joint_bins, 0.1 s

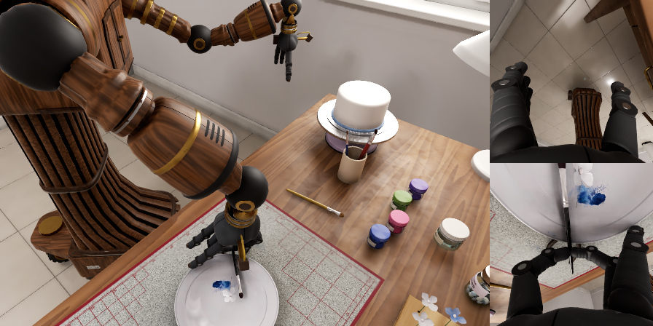R joints -46 120 90 -49 51 -15, 441 -542 41, -12 14 -98, -99 -14 10, 0, tips 0 -11 129, 23 89 140, 0 7 131, -23 89 140. L joints 52 0 61 0 -114 90, 698 236 87, 0 0 -100, 0 -100 0, 126, tips 0 76 145, 23 -74 147, 0 -74 147, -23 -74 147. Torso joints 653. Camera 430 -949 668, 7 74 -67, 100 -9 1

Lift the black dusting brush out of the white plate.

129 127 128 127 128 129 0 128 128 128 128 128 128 128 128 128 128 128 128 129 128 127 128 128 128 255 128 128 128 128 128 128 128 128 128 128 128 128 128
